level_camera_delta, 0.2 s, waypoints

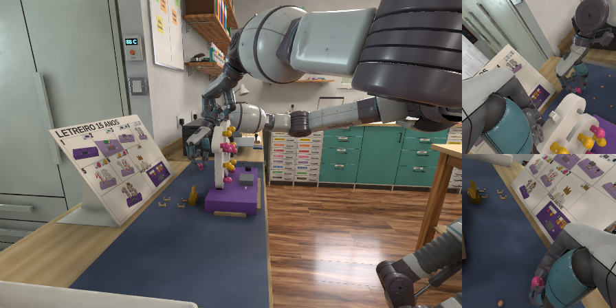R -140 309 949, 11 98 -16, -80 -1 -61, 4, tips 21 41 153, 24 77 154, 9 54 89. L -45 105 751, -1 100 0, 85 1 -53, 0, tips 30 -55 100, 26 -60 154, 8 -55 93. Base. Camera 354, 0 27 96, 100 0 0

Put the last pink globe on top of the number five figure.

R599447517520483536496t501513496i502487496m500500492 L500500500500501500500t500500500i500501500m500500500 B500500500
